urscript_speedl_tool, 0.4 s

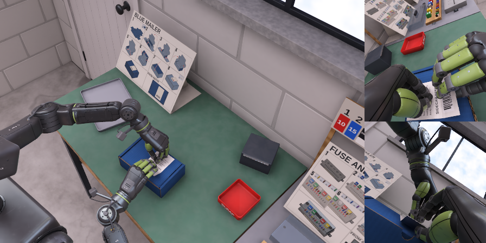R -127 1066 665, 52 46 72, 27 -89 37, 19, tips 16 28 125, 21 62 126, 4 62 125, -12 63 121, -27 65 109. L -97 1078 703, -4 99 -14, -93 2 38, 0, tips 14 -44 123, 19 -51 126, 4 -47 123, -12 -49 120, -28 -53 109. Base. Camera 2012, 0 77 64, 100 0 0

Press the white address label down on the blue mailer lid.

speedl(in_tool([0.003, -0.015, -0.031, 0.00, 0.00, 0.00]), a=5) # right
rq_move(214) # right
set_thumb([-0.002, 0.005, 0.000]) # right
set_index([0.000, 0.000, 0.000]) # right
set_middle([0.000, 0.000, 0.000]) # right
set_ring([0.000, 0.000, 0.000]) # right
set_little([0.000, 0.000, 0.000]) # right
speedl(in_tool([0.001, 0.000, 0.000, 0.00, 0.00, 0.00]), a=5) # left
rq_move(255) # left
set_thumb([-0.004, 0.030, 0.014]) # left
set_index([0.002, -0.018, 0.008]) # left
set_middle([0.000, -0.008, 0.004]) # left
set_ring([0.000, 0.000, 0.000]) # left
set_little([0.000, 0.000, 0.000]) # left
set_base([0.000, 0.000, 0.000])
